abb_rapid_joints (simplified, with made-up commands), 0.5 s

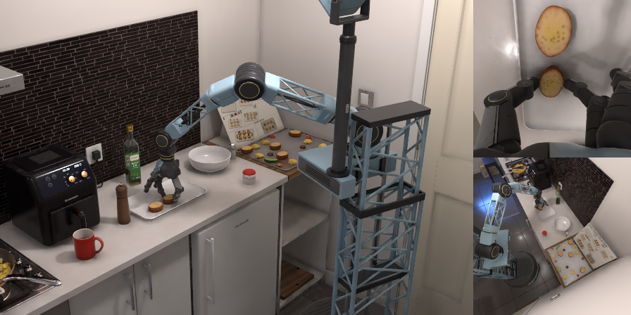R joints -68 61 -22 76 26 47 17, 515 667 39, 1 0 -100, 92 39 1, 45, tips 0 -36 175, 30 110 167, 0 32 178, -30 111 168. Torso joints 656. Camera -1778 1578 1354, 80 -43 -42, -48 -88 0
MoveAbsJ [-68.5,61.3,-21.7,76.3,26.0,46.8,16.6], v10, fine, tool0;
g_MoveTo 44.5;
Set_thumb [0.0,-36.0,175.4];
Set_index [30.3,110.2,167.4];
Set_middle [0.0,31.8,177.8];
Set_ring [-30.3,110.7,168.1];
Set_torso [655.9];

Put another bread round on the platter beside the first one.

MoveAbsJ [-68.4,61.4,-21.5,76.3,25.9,46.7,16.4], v10, fine, tool0;
g_MoveTo 29.2;
Set_thumb [0.0,-33.6,174.9];
Set_index [30.3,110.1,167.4];
Set_middle [0.0,28.6,177.2];
Set_ring [-30.3,111.2,167.1];
